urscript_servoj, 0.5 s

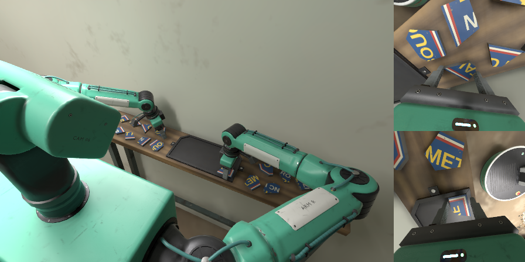R joints 85 39 -101 106 83 -78 -19, 550 -159 24, 0 0 -100, -100 6 0, 53. L joints 89 46 -106 97 82 -60 16, 641 231 22, 20 -14 -97, 61 79 1, 77. Torso joints 635. Base. Camera -25 -283 780, 67 32 -68, 43 -90 0
servoj([1.4894, 0.6824, -1.7590, 1.8471, 1.4417, -1.3556, -0.3237]) # right
rq_move(132) # right
servoj([1.5527, 0.8066, -1.8559, 1.6995, 1.4374, -1.0401, 0.2717]) # left
rq_move(77) # left
set_torso([0.635])
set_base([0.000, 0.000, 0.0000])

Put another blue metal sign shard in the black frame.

servoj([1.5057, 0.6932, -1.7457, 1.8533, 1.4658, -1.3768, -0.3122]) # right
rq_move(142) # right
servoj([1.5685, 0.8118, -1.8432, 1.7106, 1.4523, -1.0606, 0.2756]) # left
rq_move(91) # left
set_base([0.000, 0.000, 0.0001])
